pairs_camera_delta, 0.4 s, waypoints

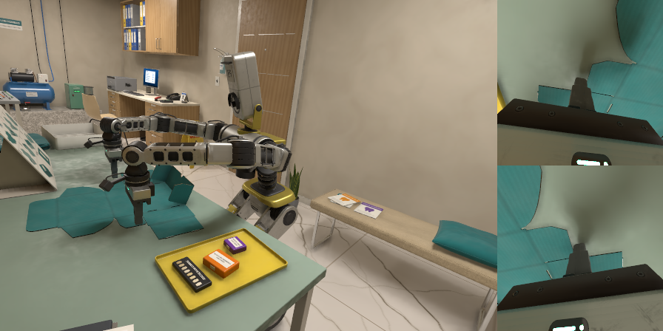R -557 39 1139, -8 95 31, -56 -30 77, 0. L -331 163 823, -10 94 32, -55 -32 77, 0. Base. Camera 476, 10 -94 -31

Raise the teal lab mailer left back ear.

R: position x=-3 y=+18 z=+3 rotation rx=+0.0 ry=+0.1 rz=+0.6 grip=+1 | L: position x=-6 y=+19 z=+5 rotation rx=-0.1 ry=-0.3 rz=+0.1 grip=+1 | base forward=+0 left=+0 turn_left=+0.0
